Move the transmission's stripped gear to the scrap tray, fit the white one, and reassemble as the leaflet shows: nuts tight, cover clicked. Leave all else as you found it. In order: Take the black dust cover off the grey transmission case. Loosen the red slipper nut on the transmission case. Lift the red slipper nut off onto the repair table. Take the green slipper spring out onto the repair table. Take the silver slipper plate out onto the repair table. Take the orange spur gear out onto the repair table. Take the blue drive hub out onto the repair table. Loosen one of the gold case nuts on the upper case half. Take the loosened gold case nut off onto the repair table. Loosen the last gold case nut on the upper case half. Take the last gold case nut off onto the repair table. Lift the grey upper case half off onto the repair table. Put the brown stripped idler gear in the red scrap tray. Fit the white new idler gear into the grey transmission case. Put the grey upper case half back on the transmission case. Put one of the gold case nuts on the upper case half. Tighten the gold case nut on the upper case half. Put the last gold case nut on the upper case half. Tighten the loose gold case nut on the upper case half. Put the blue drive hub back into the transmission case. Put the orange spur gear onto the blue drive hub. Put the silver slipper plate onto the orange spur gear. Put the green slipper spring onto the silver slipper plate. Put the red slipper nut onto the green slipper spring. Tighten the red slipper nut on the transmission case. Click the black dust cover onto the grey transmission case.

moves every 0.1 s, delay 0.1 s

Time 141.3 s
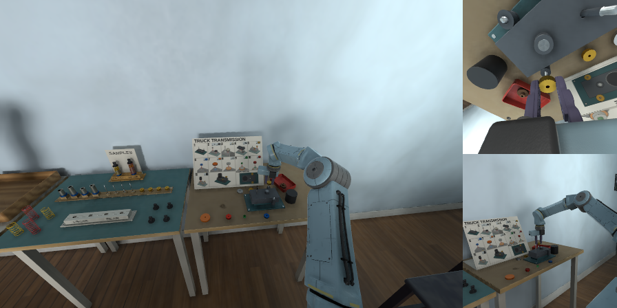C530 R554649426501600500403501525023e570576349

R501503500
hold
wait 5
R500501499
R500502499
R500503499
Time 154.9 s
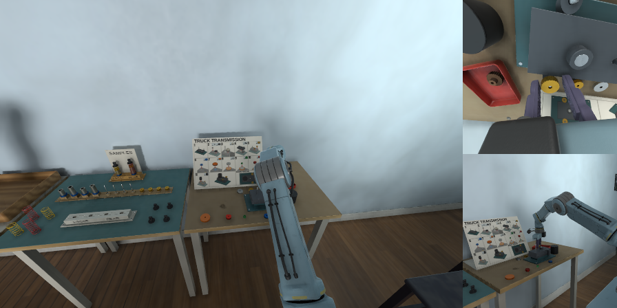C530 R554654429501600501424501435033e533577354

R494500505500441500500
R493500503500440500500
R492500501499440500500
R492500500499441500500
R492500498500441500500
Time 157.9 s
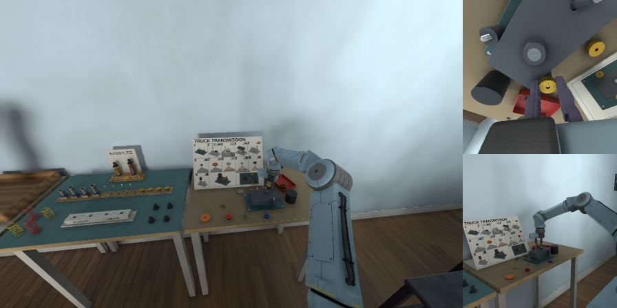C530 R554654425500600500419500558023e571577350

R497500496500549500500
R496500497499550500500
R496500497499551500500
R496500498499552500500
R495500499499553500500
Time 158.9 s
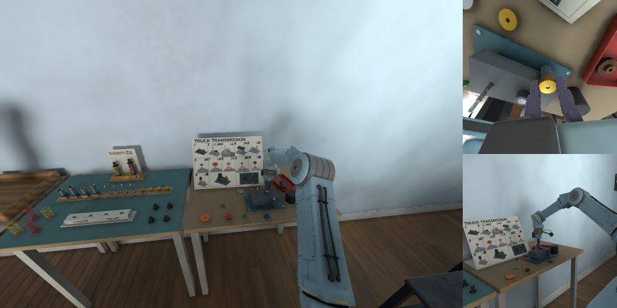C530 R549654425500600501583500556023e557572350

R498500503499555500500
R499500503499556500500e488503503
R500500503499557500500
R501500503499559500500
R502500503499559501500
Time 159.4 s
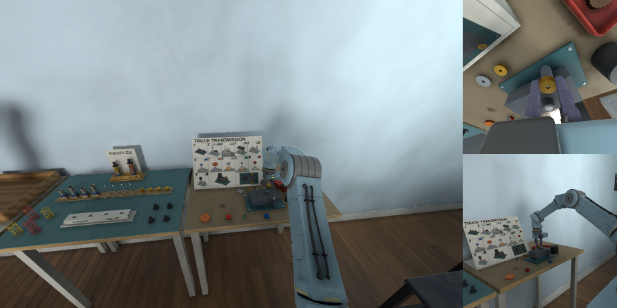C530 R549654428500600501589500455023e549573351

R503500502499558501500
R504500501500558501500
R504500500500558501500
R504500499500559501500
R504500498500559501500
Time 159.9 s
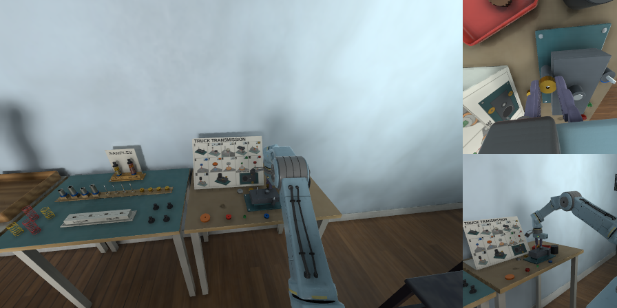C530 R552654429500600501502501400023e542575353

R504500497500558501500
R504500496500558500500
R503500496500558500500
R502500495500558500500
R501500494500558500500e487500499
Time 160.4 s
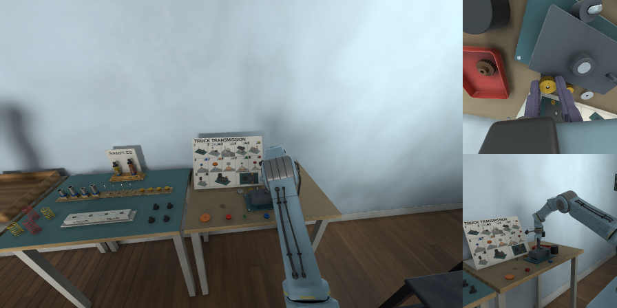C530 R554654428501600500413501451023e535576353

R500500494500558500500
R499500494500558500500
R499500494500554500500
R498500495500548500500
R498500496500540500500e476511501
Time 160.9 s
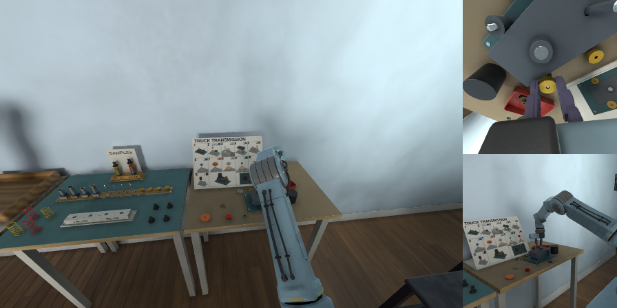C530 R554654425500600500412500548023e527577352

R498500497500532500500e473516503
R499500497500525500500e475518503
R499500498500518500500e478520503
R500500499500511499500
R500500499500505499500e493508501
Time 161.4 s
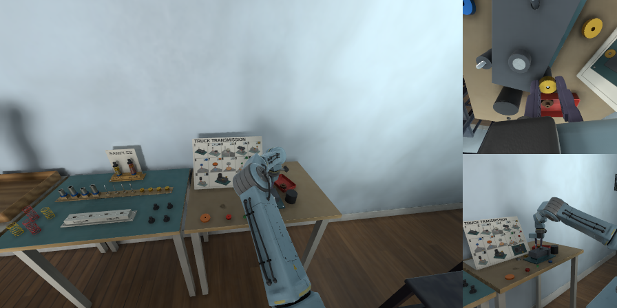C530 R553654424500600500438500578023e515586353

hold
hold
hold
R501500499500501500510
R501500499500501500507e497504501
Re496505501
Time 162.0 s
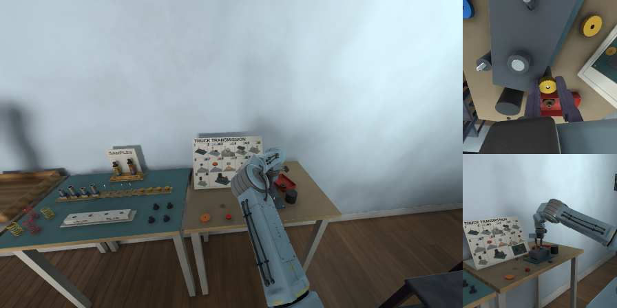C530 R553654424500600500439500579025e514587354

R499500500
R500496499500500500507
R502491497e496501499
R502483498500495500500e497498498
R500476501500486500500
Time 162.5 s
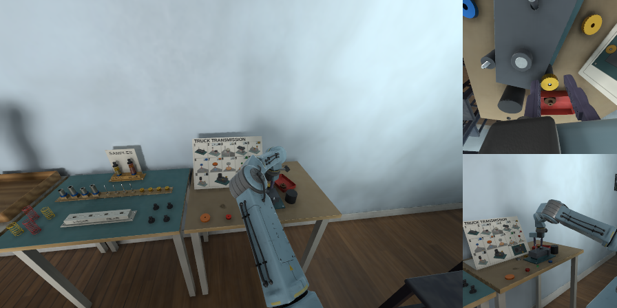C530 R554651423500600500439500579037e513587353

R498474505500473500500
R495479508499459500500
R493488510499451500500
R492494511500448500500
R490498512500448500500
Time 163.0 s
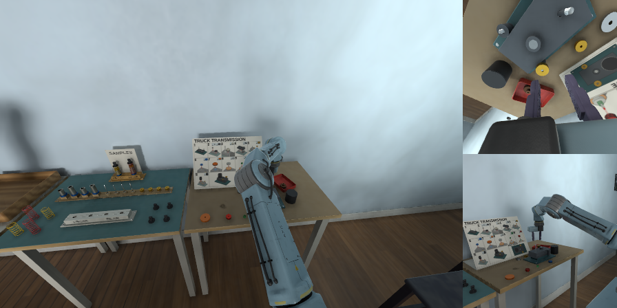C530 R551641427500600500403500524037e520580352

R488501512500447500500
R487503511500448500500
R485504511500448500500
R484506511500447500500
R483508509500447500500
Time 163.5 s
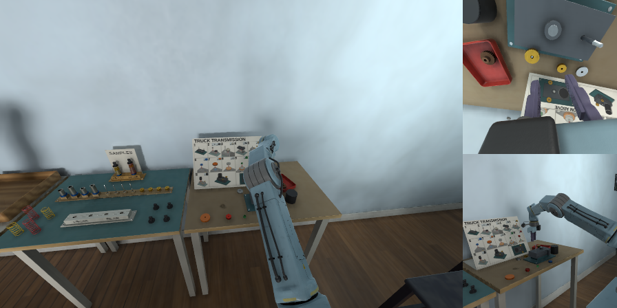C530 R544642433501600500427501432037e526581354

R483509507500448500500
R482510506500448500500
R481511505499448500500
R482512503499448500500
R482515502500448500500
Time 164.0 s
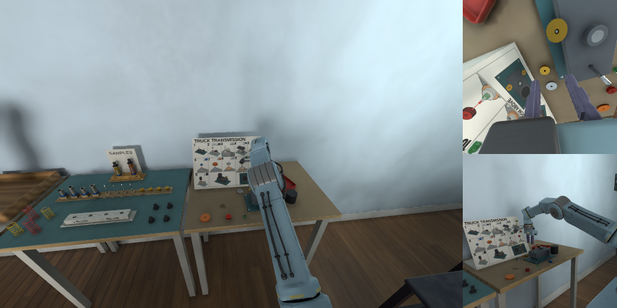C530 R535647436500600500516500401037e527584356

R482516501500448500500
R483517499500450500500
R485520498500452500500
R489520498500462500500
R493519499500475500500
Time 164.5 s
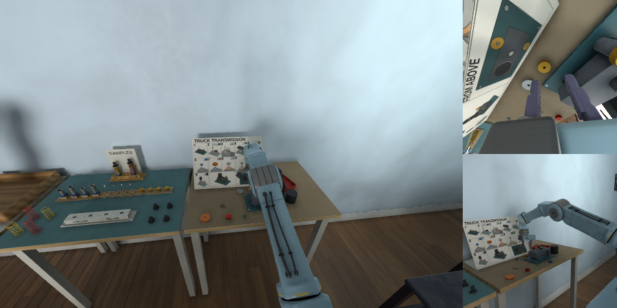C530 R526657436500600500589500454037e527587357

R497514500500488500500
R499507500500496500500
R500503500
hold
hold
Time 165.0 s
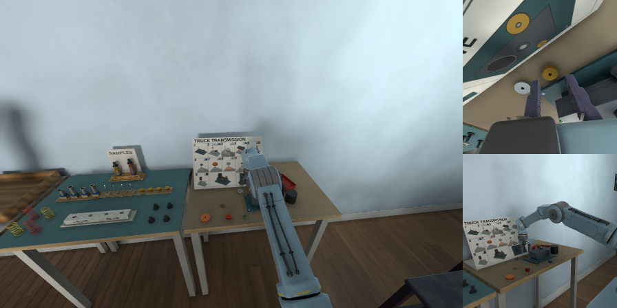C530 R525662436500600500595500469037e527588357

R500500500
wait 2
R500503500
R500507500
R500511500
R500513500
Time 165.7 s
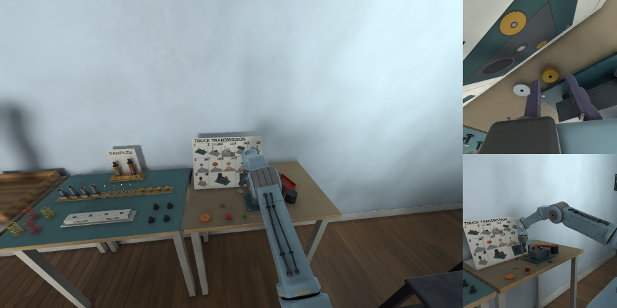C530 R525665436500600500595500469037e527589358

R502512500
R503509500500500500463
R503504499
R502501499
hold
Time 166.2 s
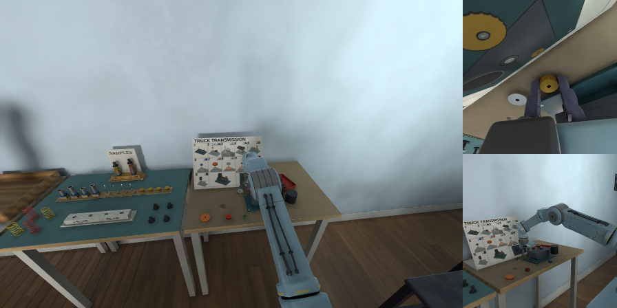C530 R526669436500600500595500469023e528591358

hold
hold
hold
hold
R500494500
R500487499500498500500
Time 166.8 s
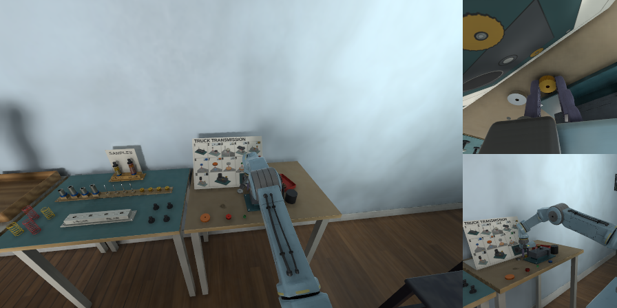C530 R526668435500600500595500469023e528590358

R501475497500493500500
R503466494500487500500
R508458489500474500500
R512458483500461500500
R514465480500452500500
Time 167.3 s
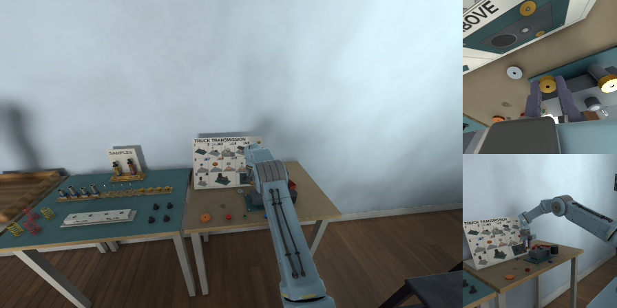C530 R529650431500600500600500507023e532575352

R515473478500449500500
R516481479499448500500e518472483
R517485479499448500500
R518490480500448500500
R519492480500448500500
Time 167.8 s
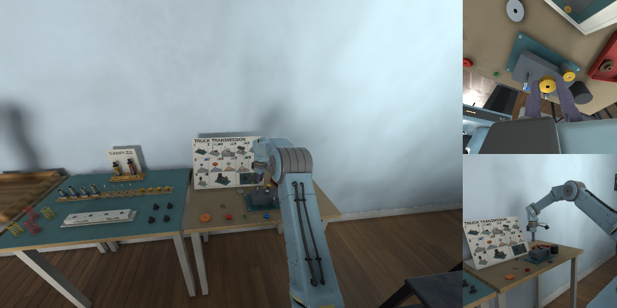C530 R538640419500600499550501586023e543560343

R519495481500448500500
R519497483500447500500
R520500484500448500500
R519502484500449500500
R519505485500448500500
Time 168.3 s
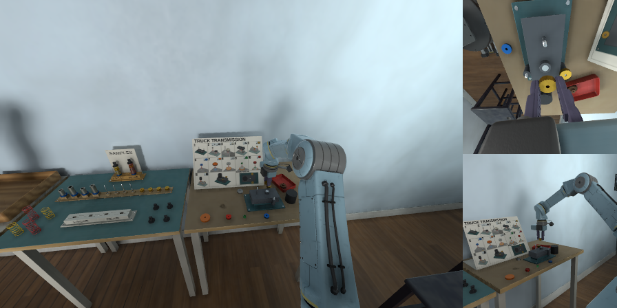C530 R549639410501600500456501590023e556554336

R518507487500448501500
R516511488499450501500
R515515489500454500500
R510517492500467500500
R506516495500480500500e518509502
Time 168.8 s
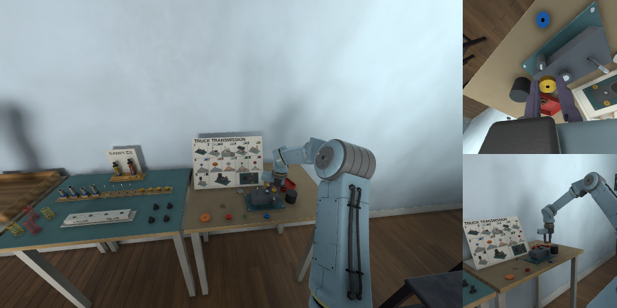C530 R557645404500600500404500526023e568554334

R502513498500491500500e516509503
R502508500e510507502
R500504500e506505502
R499503500500500500500e505503501
R500502500e503502501
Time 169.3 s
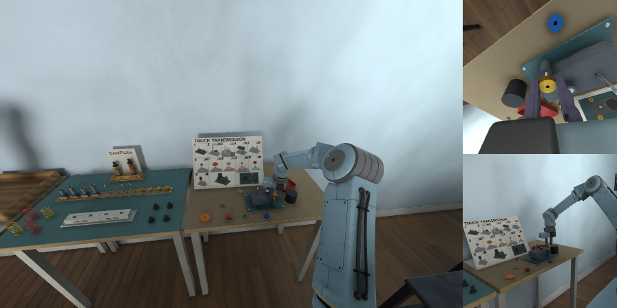C530 R557649403500600500402500518023e573557335

hold
hold
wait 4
R500501500
R500502500
R500503500
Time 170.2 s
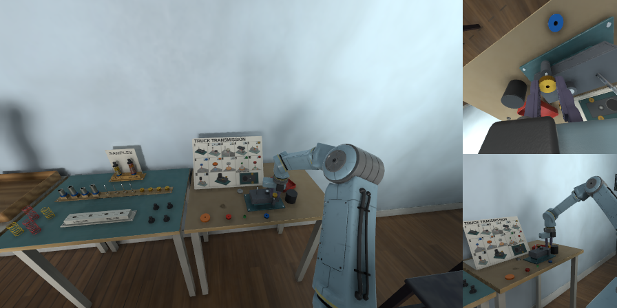C530 R557650403500600500402500518023e574558335

R500504500
R500505500
R500504500
R500502500
hold
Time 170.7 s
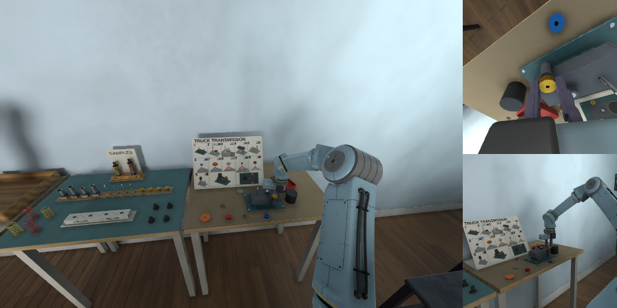C530 R557652403500600500402500518023e574559336

hold
R500502500
R500504500
R500504500
R500502500500502500500
R500501499500511500500
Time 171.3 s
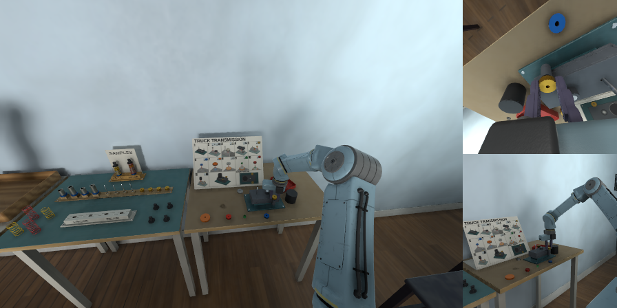C530 R557653403500600500402500520023e574559336

R500500498500523500500
R499500497500538500500
R498500496500549500500
R497500496500553500500
R496500497500554500500
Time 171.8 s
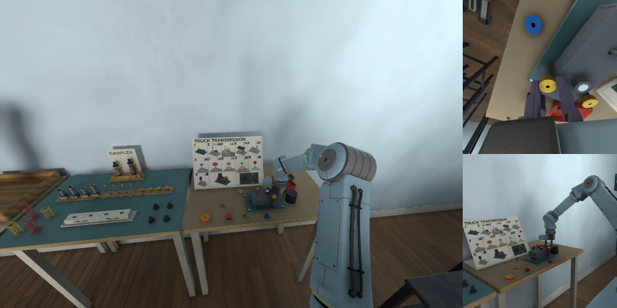C530 R556653402500600500439500579023e568556336

R495500498500555500500
R495500499500556500500
R495500500500556500500
R495500501500555500500
R495500502500556500500
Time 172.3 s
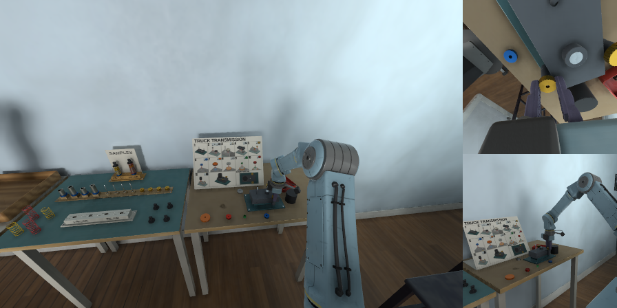C530 R553653401500600500538500593023e557553336

R496500503500557500500
R497500504500557500500
R498500505500557500500
R499500505500556500500
R500500505500556500500
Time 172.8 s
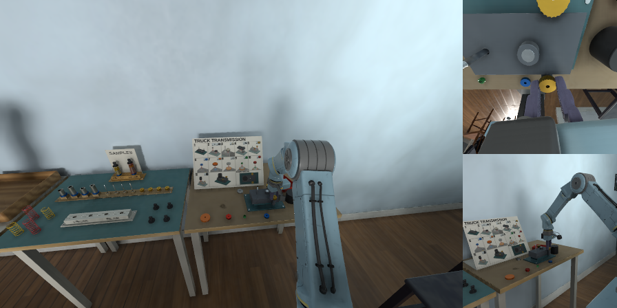C530 R552653404500600500599500512023e545554338

R501500505500556500500
R502500505500556500500
R504500505500556500500
R504500504500556500500
R505500503500557500500
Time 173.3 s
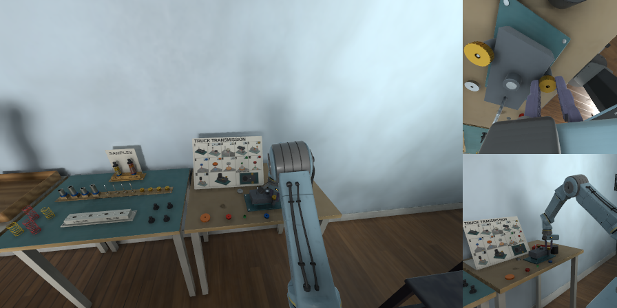C530 R553653406500600500559500419023e535557340

R506500502500556500500
R506500501500556500500
R506500500500556500500
R506500498500555500500
R506500497500556500500
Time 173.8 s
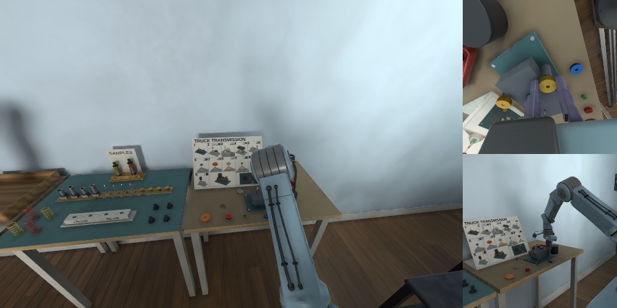C530 R556653406500600500459500409023e525562342

R505500496500557500500
R504500495500557500500
R503501495500556500500
R502501494500555500500
R501500495500548500500
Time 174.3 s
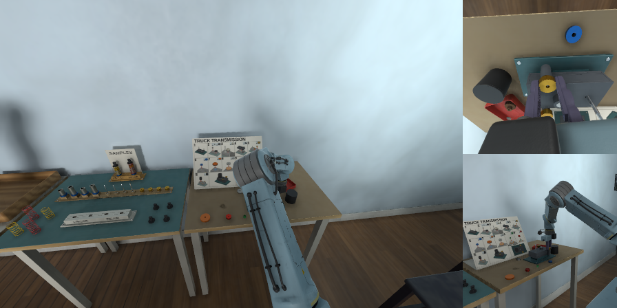C530 R557653404500600500400500491023e514568344

R500500496500538499500
R500500497500526499500
R500500498500517500500
R501500499500509500500
hold
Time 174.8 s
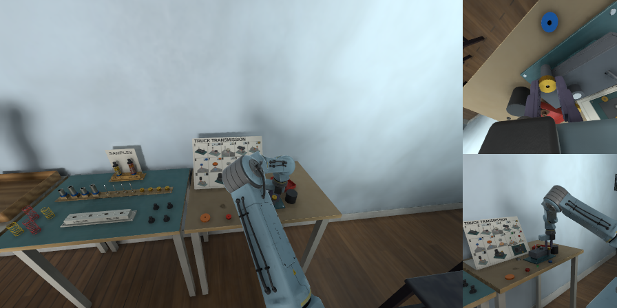C530 R557653403500600500407500537023e509572344

hold
R503500501500486500510
R505501502500470500500
R505501505500456499500
R500500507500446500500
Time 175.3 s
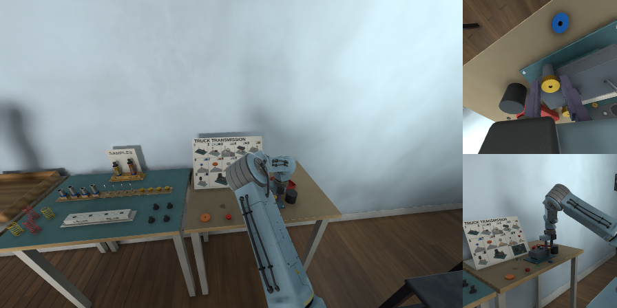C530 R558654404501600500400501499033e513569344

R497500508500441500500
R496499508500440500500
R494499506500441500500
R493500505500440500500
R493500503500441500500
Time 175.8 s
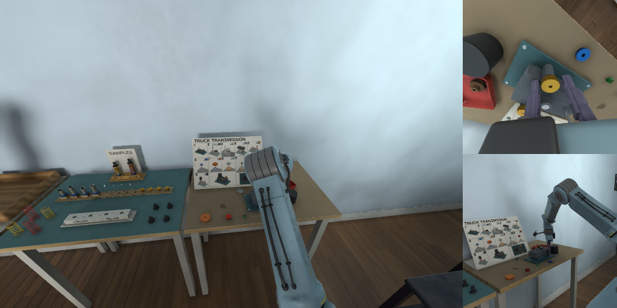C530 R556654408500600501457501410033e525562343

R492500502499441500500
R492499500500441500500
R492500498500441500500
R493500496500441500500
R494500495500440500500
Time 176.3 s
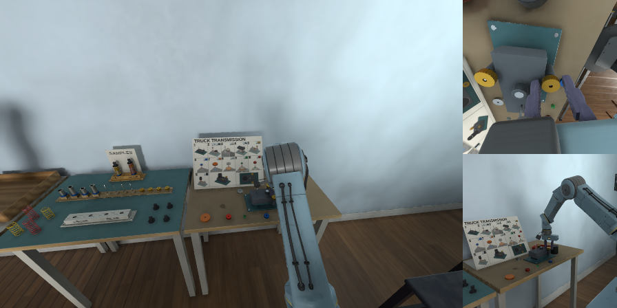C530 R552654407500600500561500421033e536558341

R495500494500441500500
R496500492500441500500
R498500492500441500500
R501499492500441500500
R502500492500441500500
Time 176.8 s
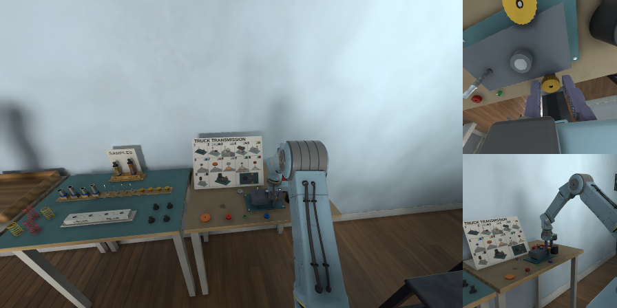C530 R551654403499600500598501521033e547554338

R504500493500441500500
R505500493500441500500
R506500495500442500500
R507500497500443500500
R508500498500443500500
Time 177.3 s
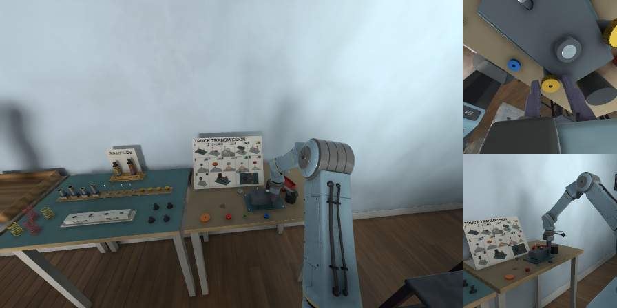C530 R553654400500600499526501597033e559553336

R508500500500443500500
R508501501500444501500
R507501503500444501500
R507500504500446500500
R504500505500452500500
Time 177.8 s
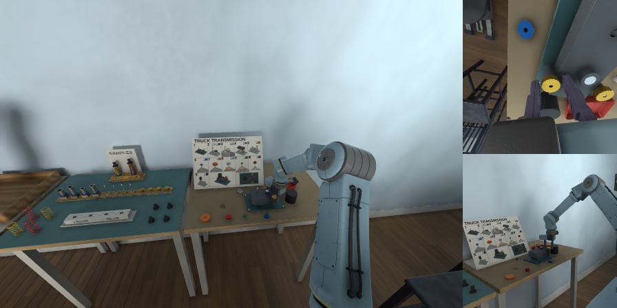C530 R557654401500600500429501570033e570557335

R502500505500461500467
R500500504500474500500
R498500502
R498500500500505500500
R499500498500519500500
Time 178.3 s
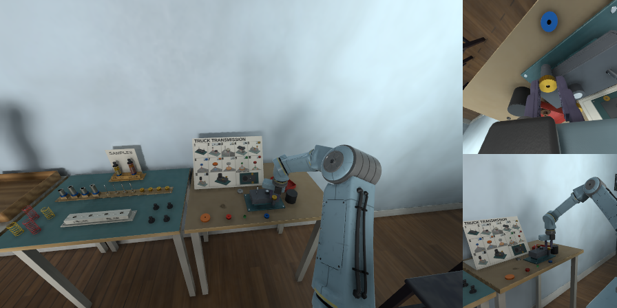C530 R557654403500600500408500540023e573559336

R498501497500533500500
R497501496500546500500
R496501496500553500500
R495501497500555500500
R495501498500555500500
